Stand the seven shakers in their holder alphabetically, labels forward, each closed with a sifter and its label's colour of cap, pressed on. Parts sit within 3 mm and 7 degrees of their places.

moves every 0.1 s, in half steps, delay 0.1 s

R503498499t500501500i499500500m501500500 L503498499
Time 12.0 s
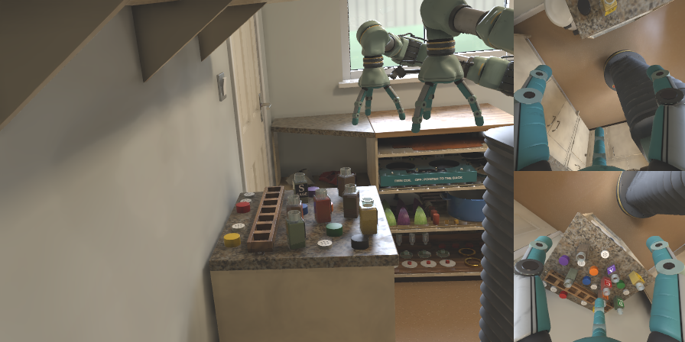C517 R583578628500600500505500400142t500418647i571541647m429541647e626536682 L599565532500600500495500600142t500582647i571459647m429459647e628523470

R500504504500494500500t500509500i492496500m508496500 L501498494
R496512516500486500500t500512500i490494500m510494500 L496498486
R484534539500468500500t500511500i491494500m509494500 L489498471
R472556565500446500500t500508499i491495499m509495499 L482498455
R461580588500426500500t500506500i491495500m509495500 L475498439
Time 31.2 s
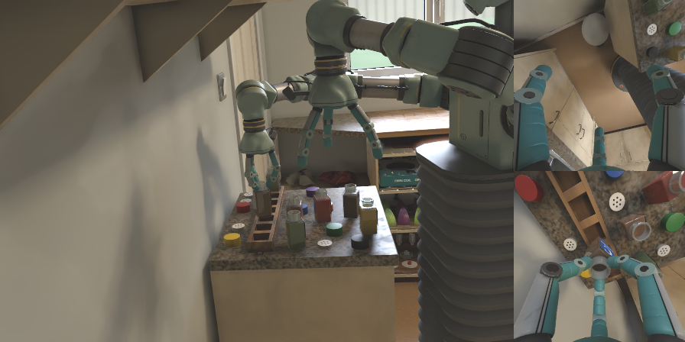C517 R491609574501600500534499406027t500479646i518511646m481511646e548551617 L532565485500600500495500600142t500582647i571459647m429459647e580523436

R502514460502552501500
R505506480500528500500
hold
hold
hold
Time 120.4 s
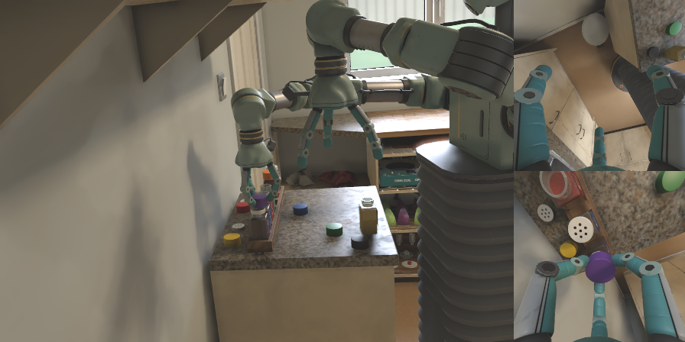C517 R489610553500600500547500412038t500475646i524514646m477514646e546552596 L532565485500600500495500600142t500582647i571459647m429459647e580523436

hold
hold
hold
hold
R505498503
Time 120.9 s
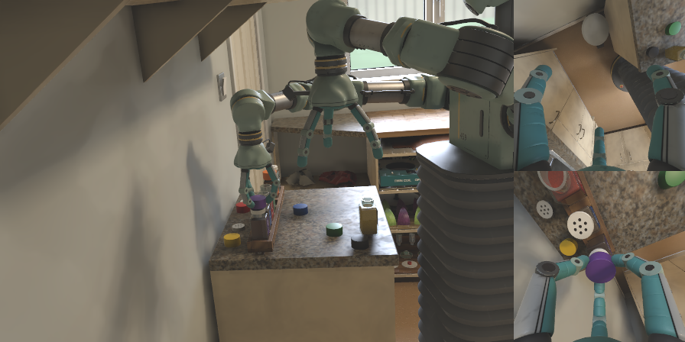C517 R489610553500600500547500412038t500475646i524514646m477514646e546552595 L532565485500600500495500600142t500582647i571459647m429459647e580523436

R506498506
hold
hold
hold
hold
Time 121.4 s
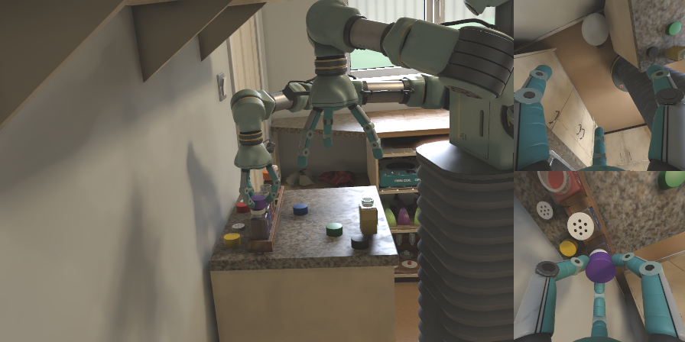C517 R489610553500600500547500412038t500475646i524514646m477514646e546552596 L532565485500600500495500600142t500582647i571459647m429459647e580523436

hold
R502500504
R501504505
R502510504
R504512505
R505512503
R505512503t500524488i467483479m533483480
R503512502
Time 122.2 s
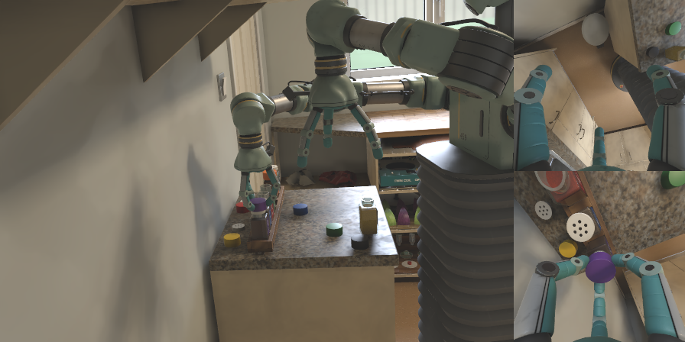C517 R489613553500600500547500412038t500475646i524514646m477514646e546554596 L532565485500600500495500600142t500582647i571459647m429459647e580523436

R503512502
R503512502
R505512503
R505512503
R505512503
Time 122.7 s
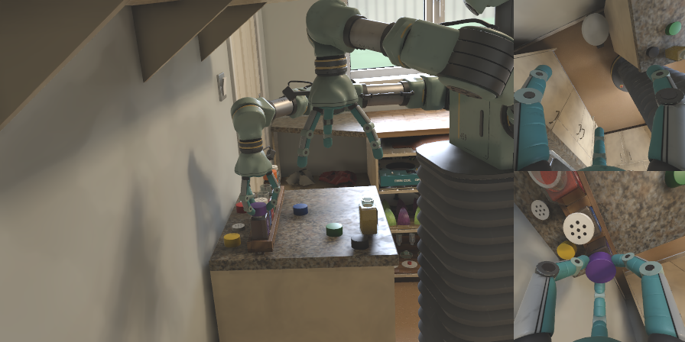C517 R489616553500600500547500412038t500475646i524514646m477514646e546556597 L532565485500600500495500600142t500582647i571459647m429459647e580523436

R503512502
R503512502
R503516502
R503522502
R503526502
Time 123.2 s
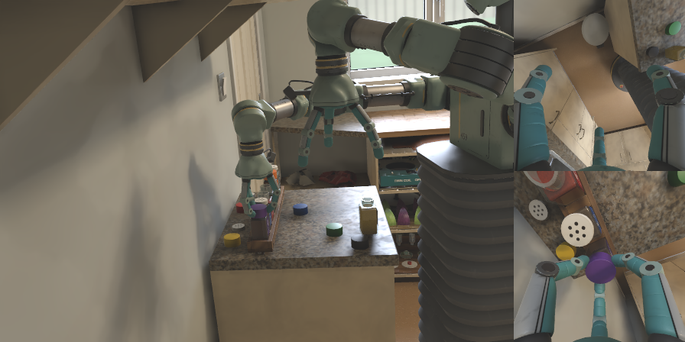C517 R489617553499600500547500412037t500475646i524514646m477514646e546556596 L532565485500600500495500600142t500582647i571459647m429459647e580523436

R503530502
R503532502i469482481m531481480
R503498502
hold
hold
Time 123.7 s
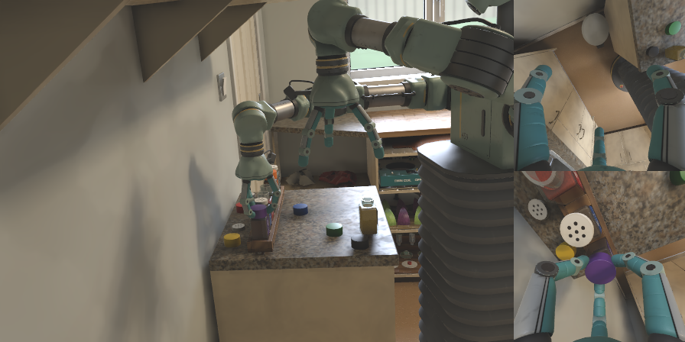C517 R489617553499600500547500412037t500475646i524514645m477513645e546557596 L532565485500600500495500600142t500582647i571459647m429459647e580523437

hold
hold
hold
hold
hold
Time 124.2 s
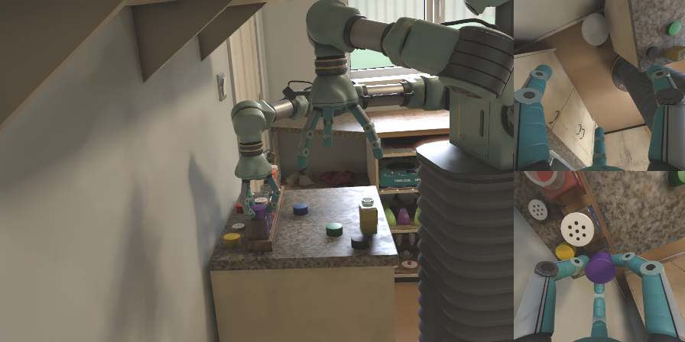C517 R489617553500600500547500412037t500475646i525514645m477513645e546556596 L532565485500600500495500600142t500582647i571459647m429459647e580523436

R505500503t500513495i483490493m517490493
Rt500499500i499500500m501500500
R505498503t500499500i501501500m499501500
Rt500498500i502501500m498501500
Rt500497500i502502500m498501500
R505494503t500494500i504502500m496502500
R505476503t500494500i504503500m496503500
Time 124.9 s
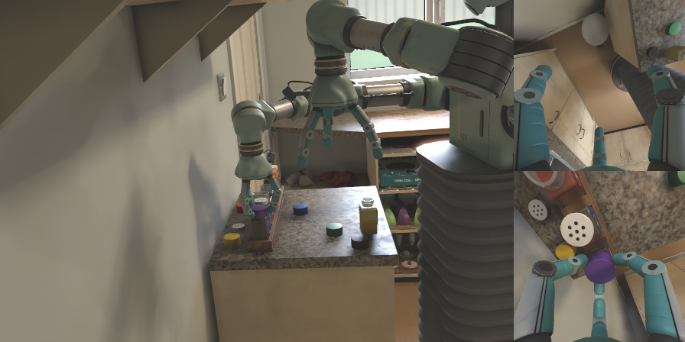C517 R489617553500600500547500412045t500470646i527516646m474515646e546556596 L532565485500600500495500600142t500582647i571459647m429459647e580523436

R508458502i502501500m497502500
R525452505i501501501
R547460506500498500500
R580474509
R607486510498496499500
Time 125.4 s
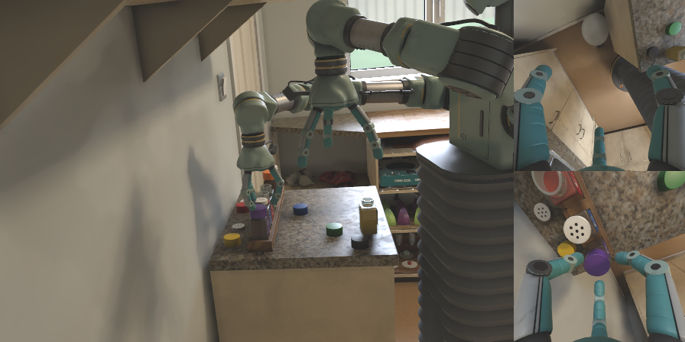C517 R493610554500600500547500412054t500465646i531518647m470517646e546551604 L532565485500600500495500600142t500582647i571459647m429459647e580523436

R631494513498496499500
R647496513498494499500
R657500512501494498500
R661502512501494498500
R663508513
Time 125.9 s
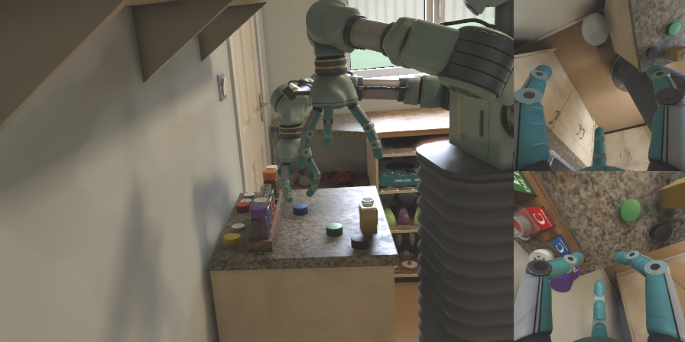C517 R521609556499600500550500414054t500465646i531518647m470517646e549552623 L532565485500600500495500600142t500582647i571459647m429459647e580523436

R663512513499496497500
R656516513499494497500
R645516512
R619514510
R587510506501498498500
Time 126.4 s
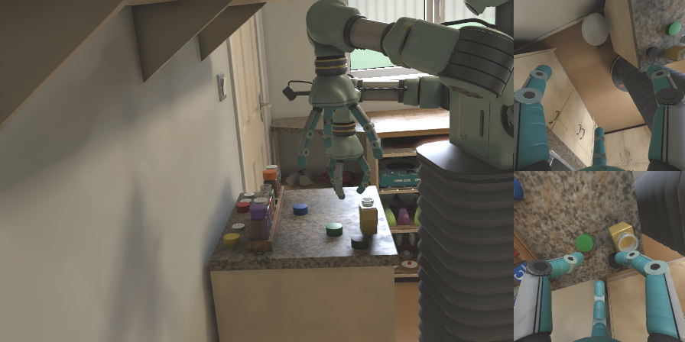C517 R553612559499600500553500415054t500465646i531518647m470517646e550557629 L532565485500600500495500600142t500582647i571459647m429459647e580523436

R551506504501498498500
hold
hold
hold
hold
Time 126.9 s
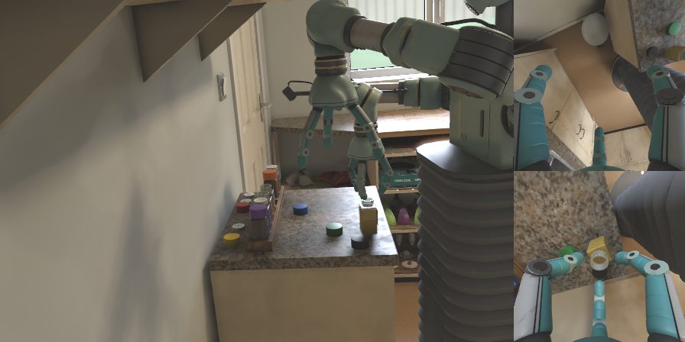C517 R562614560500600500554500416054t500465646i531518647m470517646e550558629 L532565485500600500495500600142t500582647i571459647m429459647e580523436

hold
hold
R501498498
hold
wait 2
R502508501500496500500i498499500
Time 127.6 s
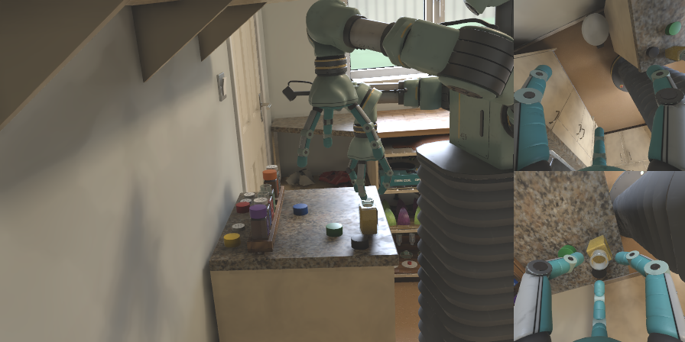C517 R562614560500600500554500416054t500465646i531518647m470517646e550558628 L532565485500600500495500600142t500582647i571459647m429459647e580523436

R502518501500494500500t500504501i496498500m503498501
R502532501i496498500
R502534501t500504500i496497500m504498500
R502526501t500503499i495497499m505497499
R502512501t500512496i486492494m514492494
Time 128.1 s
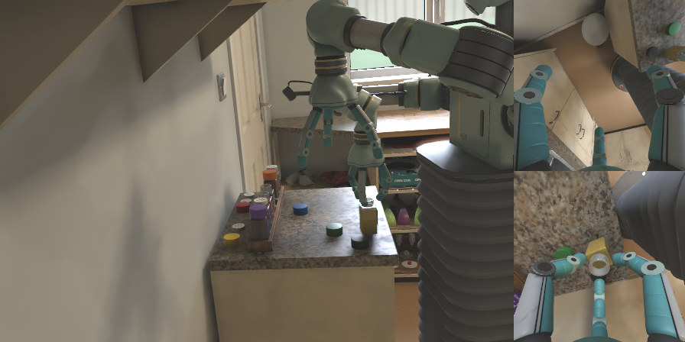C517 R562619560500600500556500417044t500470646i525514646m474515647e550562628 L532565485500600500495500600142t500582647i571459647m429459647e580523436

Rt500504499i495498498m505497498
Rt500509497i489494496m511494496
R503498502t500495502i506504503m494504503
Rt500496502i505503503m496502503
Rt500501500i498499500m502499500
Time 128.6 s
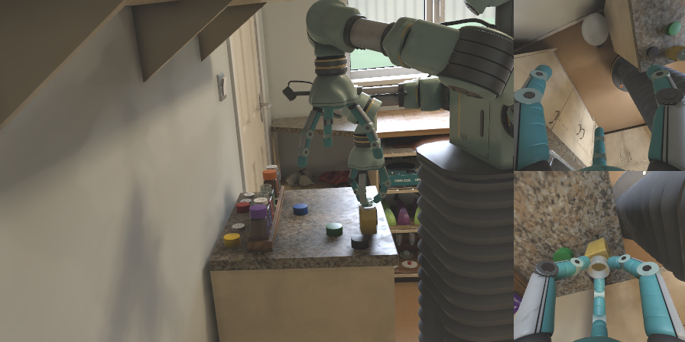C517 R562620560500600500556500417036t500473646i522513646m478513646e550562628 L532565485500600500495500600142t500582647i571459647m429459647e580523436

Rt500509497i489494495m511493495
Rt500512496i485491493m515491493
Rt500498501i502501501m498501501
Rt500501500i498498500m503498499
Rt500506498i492495497m509495496
Rt500510496i488493494m513493494
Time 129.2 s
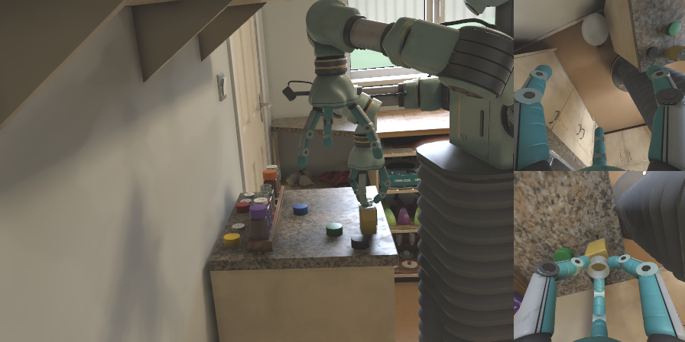C517 R562620560500600500556500417029t500476646i519510645m481511645e550562628 L532565485500600500495500600142t500582647i571459647m429459647e580523436

R500494504
R495474518t500510496i488493494m513493494
R487450539
R469426574497502501500
R453420607497504501500
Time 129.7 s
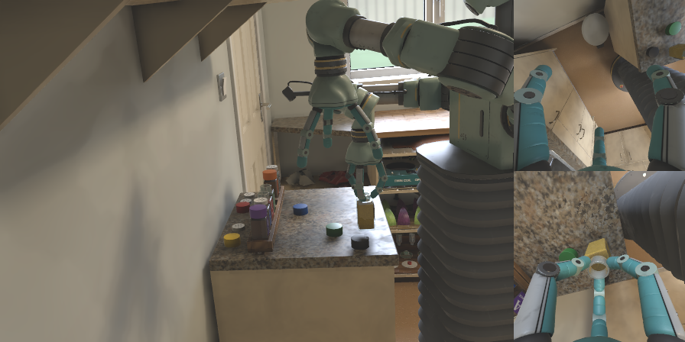C517 R559614565500600500556500417027t500477645i518510645m482510645e552558634 L532565485500600500495500600142t500582647i571459647m429459647e580523436

R433440630
R422466637500504500500
R408488632503504499500
R399496624503506499500
R387496613502506501500
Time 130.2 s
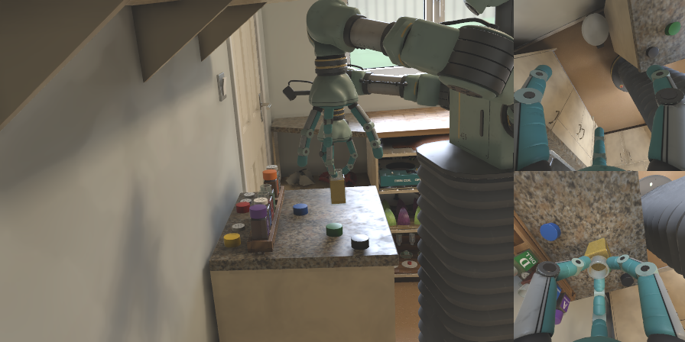C517 R542606592501600499554499416027t500477645i518510645m482510645e566551658 L532565485500600500495500600142t500582647i571459647m429459647e580523436

R380498604
R370500594501504503500
R363504583502504501500
R359512569502506501500
R364520556
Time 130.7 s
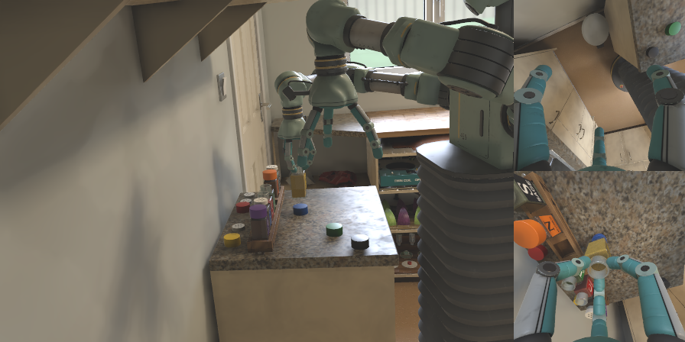C517 R514608611501600499550499414027t500477645i518510645m482510645e567550658 L532565485500600500495500600142t500582647i571459647m429459647e580523436

R390522539
R423518523501502503500
R460508509
hold
R498498499
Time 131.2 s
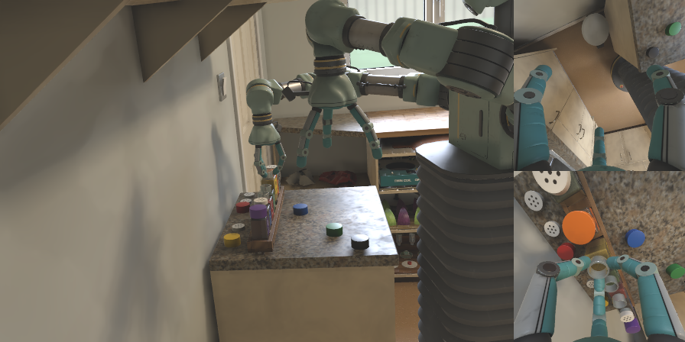C517 R497611617501600499549499413027t500477645i518510645m482510645e561552650 L532565485500600500495500600142t500582647i571459647m429459647e580523436

hold
hold
R502496497502500501500
R502498497
R503498495
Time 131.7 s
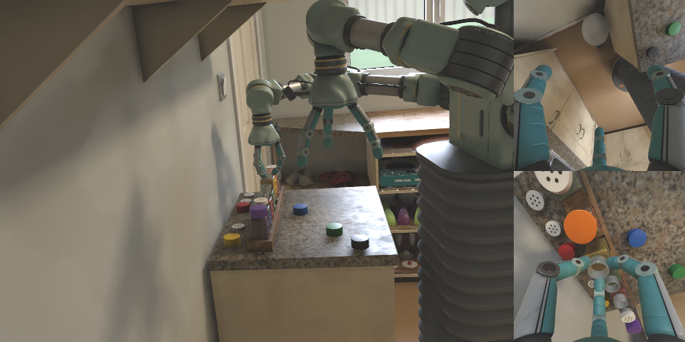C517 R497611617500600500549500413027t500477645i518510645m482510645e560552649 L532565485500600500495500600142t500582647i571459647m429459647e580523436

R504500493502500501500
R504500493
R505504496
R504508498
R504510498t500510496i488494495m512493495
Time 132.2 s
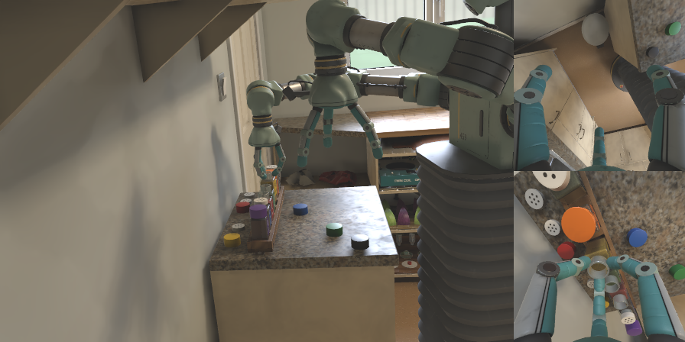C517 R497613616500600500549501413027t500477645i518510645m482510645e560552649 L532565485500600500495500600142t500582647i571459647m429459647e580523436

R503510499
R503510499
R503514499
R503514499
R503512499
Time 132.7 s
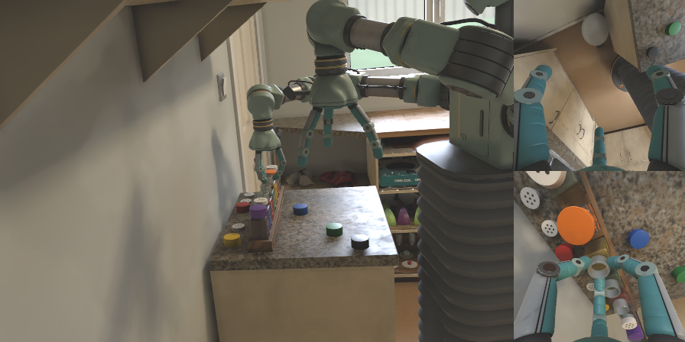C517 R497616616500600500549500413027t500477645i518510645m482511645e560554649 L532565485500600500495500600142t500582647i571459647m429459647e580523436

R503512499
R503510499
R503506499
hold
hold
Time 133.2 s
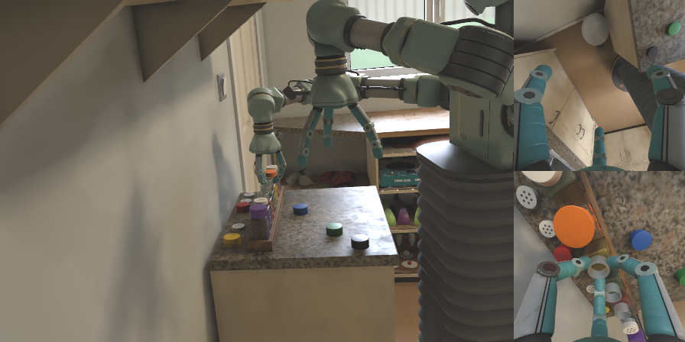C517 R497618616499600500549501413027t500477645i519510645m482511645e560555649 L532565485500600500495500600142t500582647i571459647m429459647e580523436

R503498499t500509497i488495495m510492495
R503496499t500504499i494498498m504496498
Rt500499500i501500500m500501500
R503496499t500498500i501501500m499501500
Rt500497500i502501500m498502500
R503492499t500497500i503502500m497502500
R503478499t500491500i509506500m490505500
R505460499i508506501m490505501
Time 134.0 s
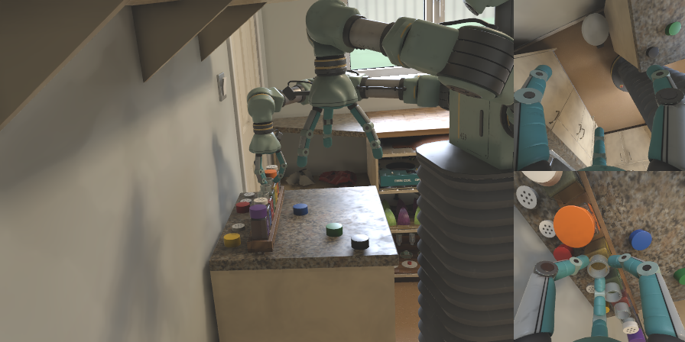C517 R497617616500600500549500413038t500471646i523512646m478514646e560555649 L532565485500600500495500600142t500582647i571459647m429459647e580523436

R518446492500504500500t500494501i507505501
R537446487500508500500
R567474476500516500500
R590514468500522500500
R600556463500524500500m499500500
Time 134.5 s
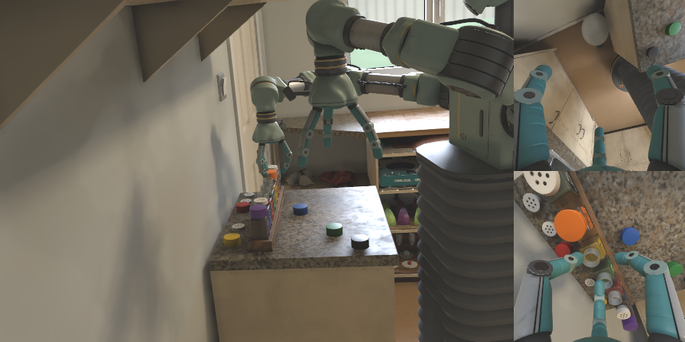C517 R504609613499600501544501410053t500465647i530517646m471517647e564551654 L532565485500600500495500600142t500582647i571459647m429459647e580523436

R593584466500524500500
R569596475498518499500
R544594484
R521576491
R509552496500502500500
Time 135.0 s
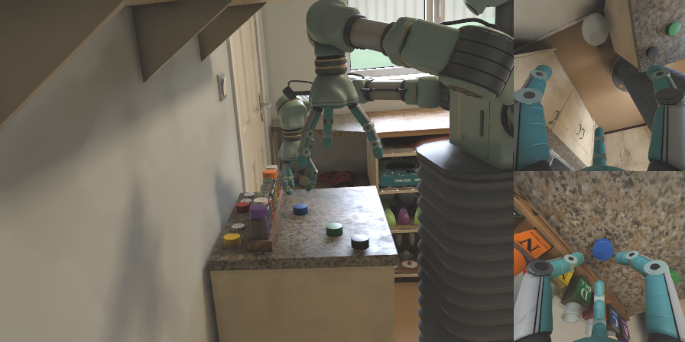C517 R519627608500600500531500405054t500465647i530517646m470517647e567563660 L532565485500600500495500600142t500582647i571459647m429459647e580523436

R504526500
R503508499
hold
R503498499
hold
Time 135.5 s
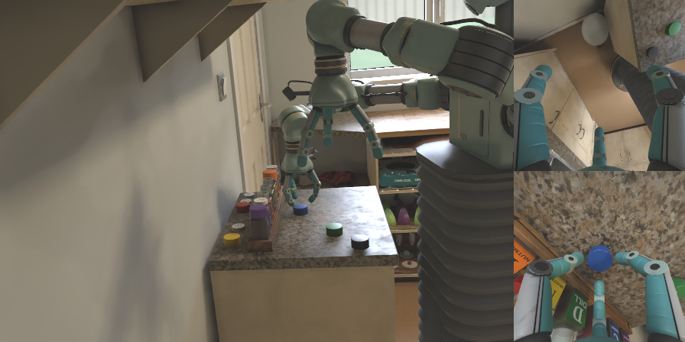C517 R520632608500600501531501405054t500465647i530517646m470517647e567565659 L532565485500600500495500600142t500582647i571459647m429459647e580523436

R503500499t500501500i499500500m501500500
R503508499t500505499i495497499m505497499
R503520499t500501500i499500500m501500500
R503532499
R502538501
R502528501m499500500
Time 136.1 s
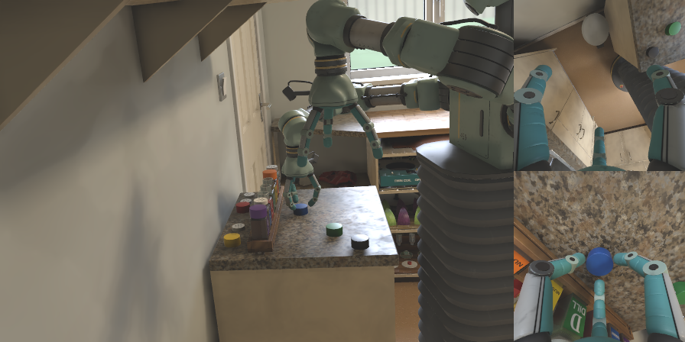C517 R520637608500600500531501405050t500467647i529517646m471517646e567568659 L532565485500600500495500600142t500582647i571459647m429459647e580523436

R502514501
hold
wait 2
Rt500504500i497498500m503498500
Rt500505500i492495500m504498500
Rt500505500i496497500m504498500
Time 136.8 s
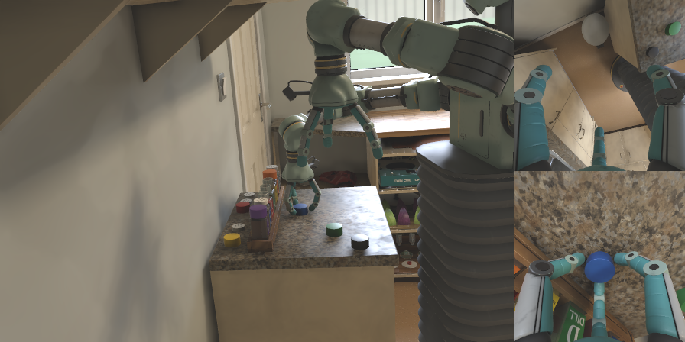C517 R520639608500600500531501405048t500469647i528516646m472516646e567569659 L532565485500600500495500600142t500582647i571459647m429459647e580523436

Rt500505500i496497500m504498500
Rt500505498i495497498m505497498
Rt500514494i482489491m518490492
Rt500523489i471483483m528484484
Rt500525488i469482481m530482482
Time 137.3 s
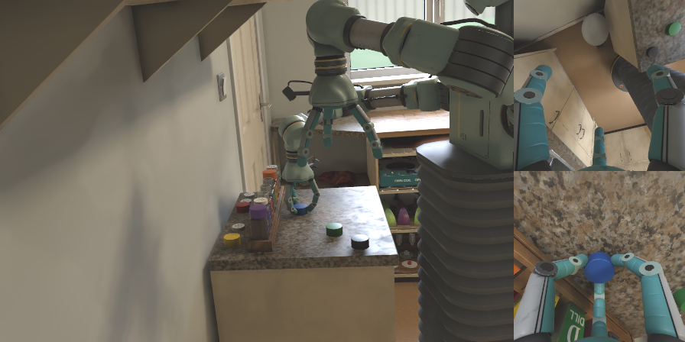C517 R520639608500600500531501405039t500473646i523514646m476514646e567569659 L532565485500600500495500600142t500582647i571459647m429459647e580523436

R502494497t500525488i468481480m531482482
R499478486
R495456469498500499500
R483424442i469481480
R472400417
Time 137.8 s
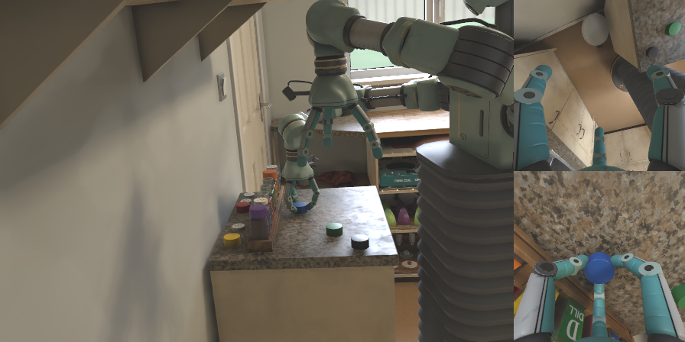C517 R519635605500600500531500405038t500473646i523514646m476513645e565567657 L532565485500600500495500600142t500582647i571459647m429459647e580523436

R457384395
R442380384
R428390385
R416406392
R409446409
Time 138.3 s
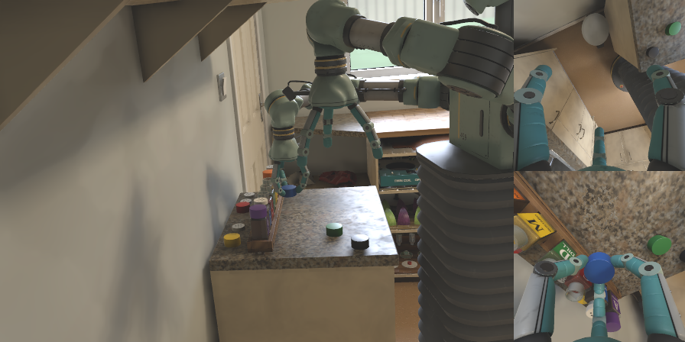C517 R508612583500600500531500405038t500473646i523514646m476513645e552553634 L532565485500600500495500600142t500582647i571459647m429459647e580523436

R412482424
R429510448
R450516467
R473512487
hold
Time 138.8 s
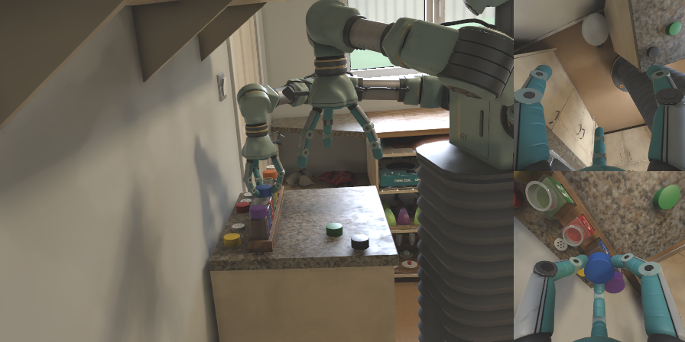C517 R492610569501600500531500405038t500473646i523514646m476513645e547552613 L532565485500600500495500600142t500582647i571459647m429459647e580523436

Rm531484482
R503498502
hold
hold
R503500502
R505504503
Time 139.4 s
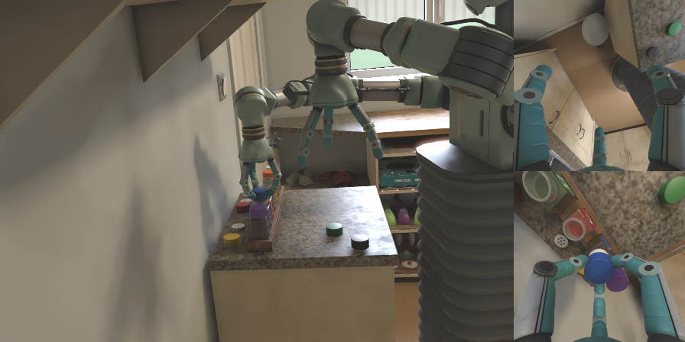C517 R491610569500600500531500405038t500473646i523514646m476514645e547552613 L532565485500600500495500600142t500582647i571459647m429459647e580523436

R505508503
R505510503
R503510502
R503512502
R503512502
